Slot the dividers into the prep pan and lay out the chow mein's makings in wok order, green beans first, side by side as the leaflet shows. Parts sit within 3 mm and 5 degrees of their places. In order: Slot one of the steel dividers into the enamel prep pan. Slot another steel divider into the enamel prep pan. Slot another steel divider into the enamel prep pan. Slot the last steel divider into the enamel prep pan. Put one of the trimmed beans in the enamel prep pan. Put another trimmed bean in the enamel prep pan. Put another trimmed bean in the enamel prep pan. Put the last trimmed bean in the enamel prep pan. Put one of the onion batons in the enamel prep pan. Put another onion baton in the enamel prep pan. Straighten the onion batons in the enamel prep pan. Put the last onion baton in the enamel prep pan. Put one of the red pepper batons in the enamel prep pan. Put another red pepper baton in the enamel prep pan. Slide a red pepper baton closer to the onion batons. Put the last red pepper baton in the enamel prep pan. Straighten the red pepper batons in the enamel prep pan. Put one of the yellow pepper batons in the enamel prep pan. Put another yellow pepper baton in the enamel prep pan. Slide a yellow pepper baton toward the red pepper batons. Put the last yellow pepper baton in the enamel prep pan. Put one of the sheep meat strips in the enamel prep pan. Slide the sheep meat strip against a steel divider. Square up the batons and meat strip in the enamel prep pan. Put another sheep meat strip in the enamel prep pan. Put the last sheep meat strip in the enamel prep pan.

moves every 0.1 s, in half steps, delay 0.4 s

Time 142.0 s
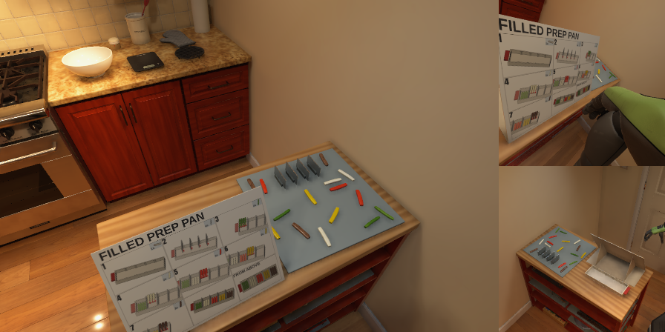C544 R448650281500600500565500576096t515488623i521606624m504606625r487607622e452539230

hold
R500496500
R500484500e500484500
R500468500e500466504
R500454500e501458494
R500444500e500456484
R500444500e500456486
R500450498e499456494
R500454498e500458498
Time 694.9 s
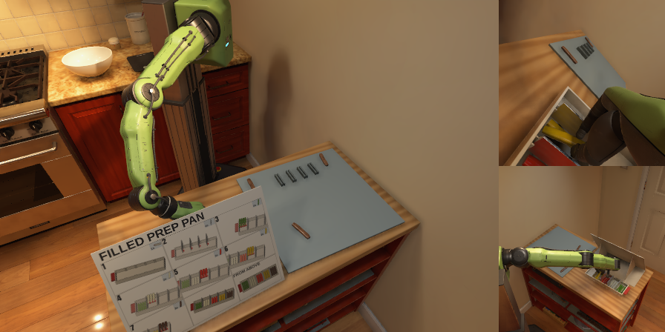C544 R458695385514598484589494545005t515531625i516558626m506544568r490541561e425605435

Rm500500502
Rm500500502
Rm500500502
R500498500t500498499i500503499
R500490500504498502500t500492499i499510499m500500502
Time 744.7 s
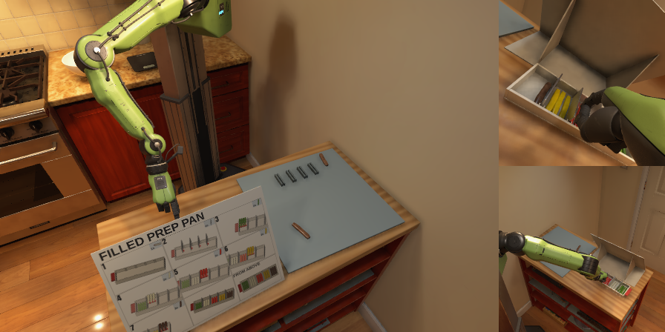C544 R432689398494600499529501404000t533578595i529610622m506540564r490538559e395580448

R496498500500500502500
hold
hold
R500506498498504496500
R498512498499506492500
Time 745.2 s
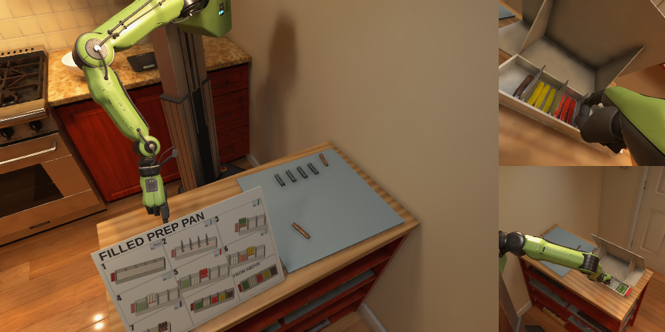C544 R428689396492600498524500403000t533578595i529610622m506540564r490538559e396579447

R500524500499508488500
R504536500498510484500
R506542503498508486500
R506540503499506490500
R506530503499502494500
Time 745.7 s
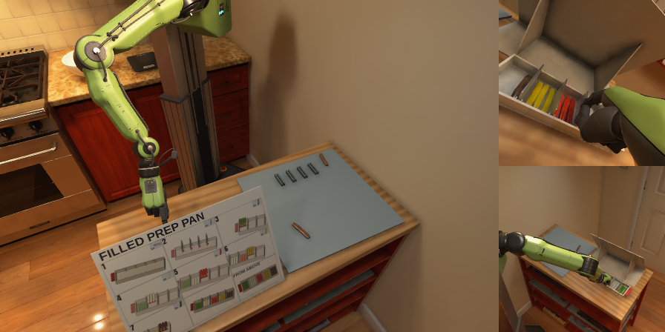C544 R428691396497600498520499402000t533578595i529610622m506540564r490538559e393584451

R504520500
R502514500498500498500
R500510500
R502506500
R500506500
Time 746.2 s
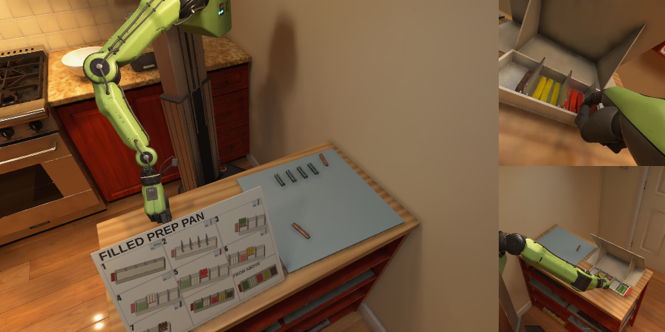C544 R429700397505600497516496401000t533578595i529610622m506540564r490538559e391597459

hold
hold
Ri500499500
hold
hold
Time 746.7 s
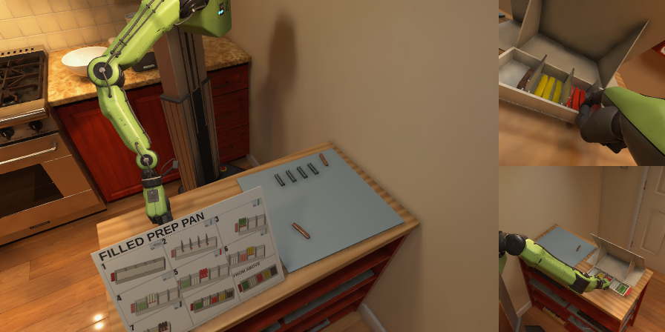C544 R429702396506600496516495401000t533578595i529611621m506540564r490538559e392602462

R495500508i500498501
hold
R493500507502500500500
R493500507
R493500507i500497501
Ri499496501
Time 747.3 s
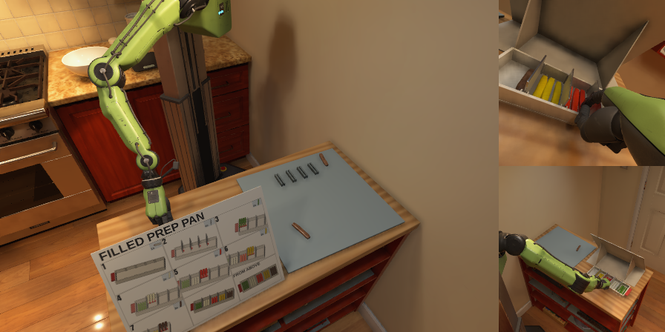C544 R429702396506600496515495401000t533578595i529611621m506540564r490538559e392602461

hold
hold
hold
R497496506i498496502
R497490506502500502500
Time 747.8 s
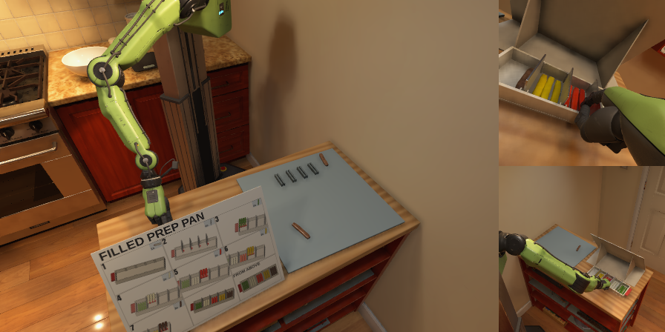C544 R429702396506600496516496401000t533578595i530611621m506540564r490538559e392601461

R497486506502498504500i499496502
R502488504499492508500i500499500
R509492505496484514500i501502499
R511496505496480516500i501503499
R511498505496480516500
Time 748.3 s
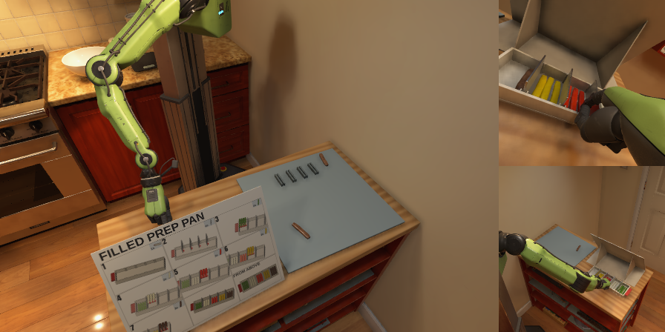C544 R429701397504600497516496401000t533578595i528607622m506540564r490538559e391598460

R508502503497488510500
R502508502
R500508500
R500506500
R500506500
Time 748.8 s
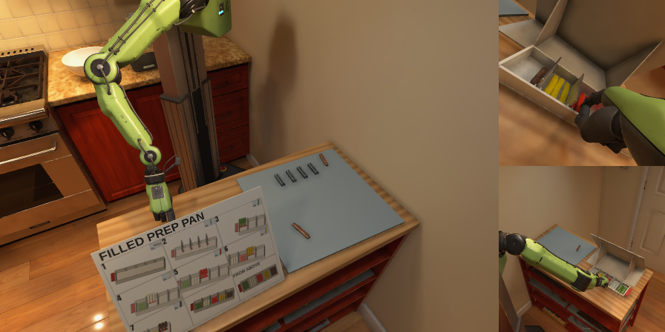C544 R431700397493600493531496405000t533578595i529609622m506540564r490538559e392598460

hold
R500502500
hold
hold
hold
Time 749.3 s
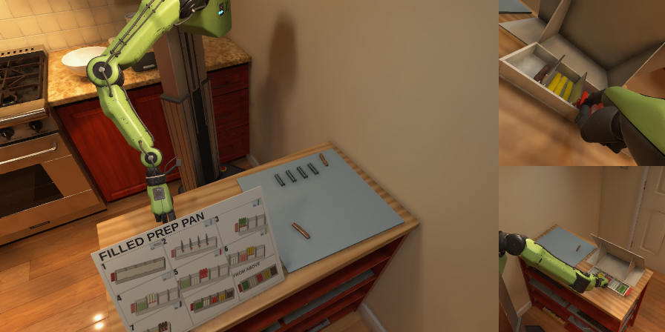C544 R431701397493600493531495405000t533578595i529610622m506540564r490538559e392600461

R496502502500498500500
R494502501502496500500
R492500501502494500500
R492500501
R494500503502498502500
R496500504i499500500
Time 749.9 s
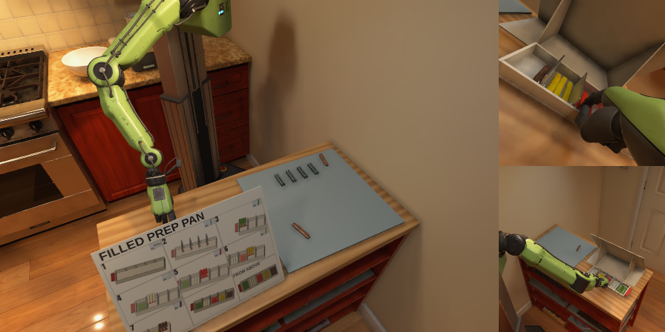C544 R431702397494600493532495405000t533578595i529610621m506540564r490538559e392601461

hold
Ri499499500
hold
R498496502
R498490502
